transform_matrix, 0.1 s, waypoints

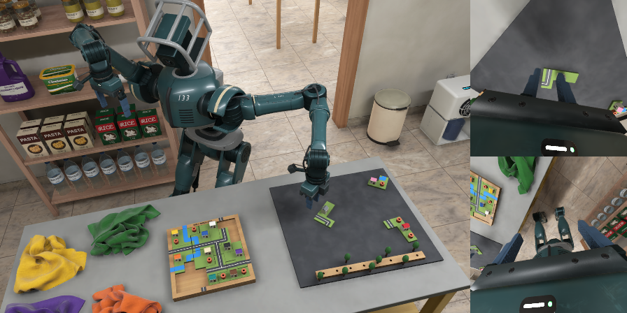R 349 -42 405, 0 0 -100, 0 -100 0, 110. L 140 620 91, 0 0 -100, -99 14 0, 32. Base. Camera 914 901 1090, -57 -45 -69, -56 83 -8
right matrix: 1.000 0.000 0.000 0.349 0.000 -1.000 0.002 -0.042 0.000 -0.002 -1.000 0.405; gripper: 0.110
left matrix: -0.140 -0.990 0.002 0.140 -0.990 0.140 -0.002 0.620 0.002 -0.002 -1.000 0.091; gripper: 0.032
base: 0.000 0.000 0.000

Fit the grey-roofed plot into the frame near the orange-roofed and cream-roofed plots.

right matrix: 1.000 0.000 0.000 0.350 0.000 -1.000 0.001 -0.042 0.000 -0.001 -1.000 0.406
left matrix: -0.132 -0.991 -0.002 0.109 -0.991 0.132 0.002 0.652 -0.001 0.002 -1.000 0.077
